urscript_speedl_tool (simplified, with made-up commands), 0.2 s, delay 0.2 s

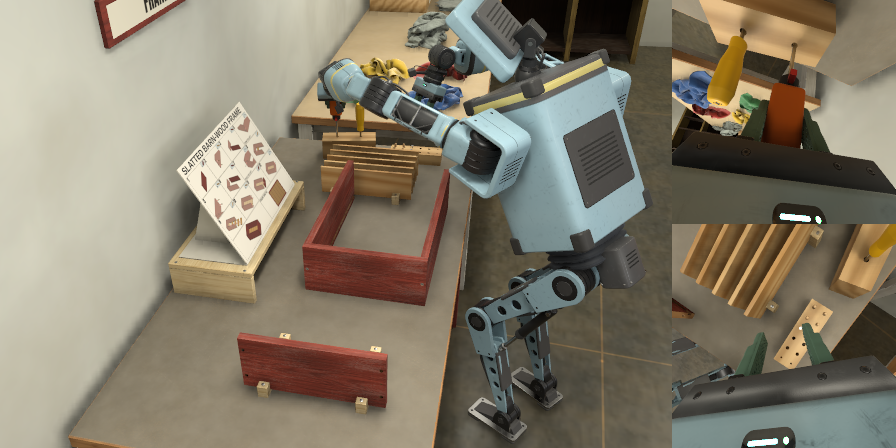R 245 934 2071, -36 91 -22, -52 0 85, 50. L -32 922 2167, 3 76 65, -100 0 4, 42. Base. Camera 1117, -2 55 84, 100 3 0

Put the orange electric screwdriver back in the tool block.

right: speedl(in_tool([0.000, 0.000, 0.000, 0.00, 0.00, 0.00]), a=5)
right: rq_move(139)
left: speedl(in_tool([0.052, 0.001, 0.057, 0.00, 0.00, 0.00]), a=5)
left: rq_move(181)
set_base([0.000, 0.000, 0.00])
